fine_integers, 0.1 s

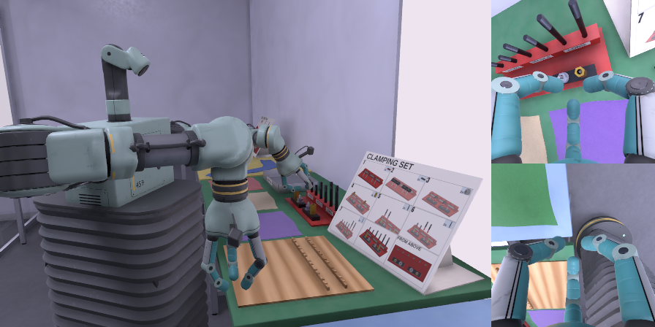R 481 -301 160, 1 0 -100, -100 8 -1, 25, tips 0 -21 147, 18 11 147, -18 10 147. L 469 416 133, 45 39 -80, 67 -74 1, 28, tips 0 22 133, 19 -11 133, -19 -10 133. Base. Camera 707 -835 486, -34 92 -20, 94 34 -3
48107,-30104,15993,-21322,23009,-46,2547,0,-2051,14688,1803,1052,14658,-1809,1031,14664,46885,41643,13319,-26069,-10073,-8619,2770,0,2196,13279,1884,-1103,13257,-1907,-1046,13311,0,0,0

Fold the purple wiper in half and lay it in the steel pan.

48107,-30123,15990,-21319,23008,-40,2588,0,-2061,14688,1868,1045,14655,-1823,1030,14660,45795,41212,12973,-26187,-11864,-6524,2779,0,2253,13277,1951,-1075,13269,-1905,-1035,13318,-10,-11,-2
